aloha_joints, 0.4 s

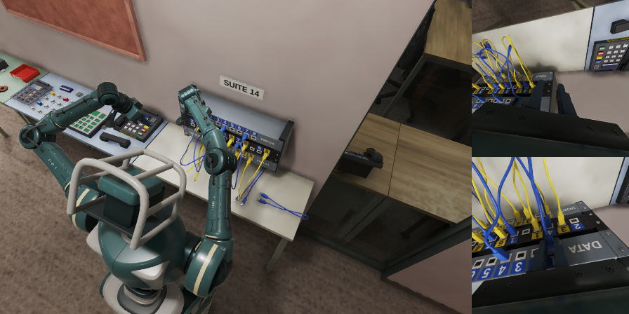R joints 121 -18 -114 40 117 -80 55, 566 117 1057, 36 0 -93, 0 100 0, 14. L joints 139 70 -104 114 109 -89 22, 413 288 1110, 40 -17 -90, 40 92 0, 26. Torso joints 309. Base. Camera -128 -345 1929, 54 23 -81, 44 -90 4
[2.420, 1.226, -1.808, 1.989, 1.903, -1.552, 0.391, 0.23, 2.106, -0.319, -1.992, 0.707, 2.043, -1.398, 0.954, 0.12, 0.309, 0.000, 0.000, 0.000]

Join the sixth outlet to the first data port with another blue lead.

[2.413, 1.221, -1.812, 1.979, 1.901, -1.546, 0.384, 0.23, 2.041, -0.378, -2.001, 0.540, 2.026, -1.421, 0.868, 0.00, 0.309, 0.000, 0.000, 0.000]
